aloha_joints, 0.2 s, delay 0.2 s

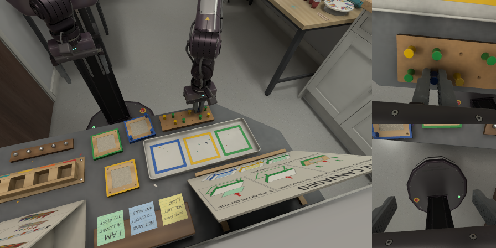R joints 133 -1 -127 126 -37 17 -150, 307 1 995, 0 0 -100, 0 -100 0, 110. L joints 90 52 -125 88 -54 1 -63, 475 334 828, 0 0 -100, -16 -99 0, 10. Torso joints 792. Base. Camera 873 77 1415, -50 26 -83, 43 90 2
[1.563, 0.903, -2.186, 1.528, -0.944, 0.016, -1.103, 0.09, 2.320, -0.018, -2.211, 2.193, -0.652, 0.296, -2.614, 1.00, 0.792, 0.000, 0.000, 0.000]

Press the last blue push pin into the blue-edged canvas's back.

[1.626, 0.940, -2.167, 1.583, -1.013, 0.022, -1.095, 0.00, 2.320, -0.018, -2.211, 2.193, -0.652, 0.296, -2.614, 1.00, 0.792, 0.000, 0.000, 0.000]
